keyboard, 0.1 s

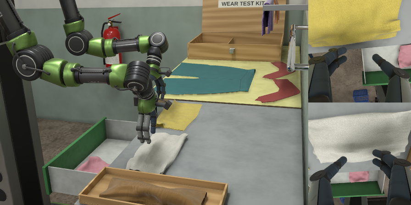R -43 534 1175, 0 100 0, -33 0 -95, 59, tips 0 -39 146, 12 37 146, -12 38 146. L -21 525 1517, 5 100 0, -52 2 -85, 59, tips 0 39 145, 12 -38 147, -12 -38 147. Base. Camera 1405, -2 34 94, 100 5 0

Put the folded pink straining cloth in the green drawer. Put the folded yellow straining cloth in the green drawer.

R> d5 f4 s1 L> d16 f4 s1 q2 j1
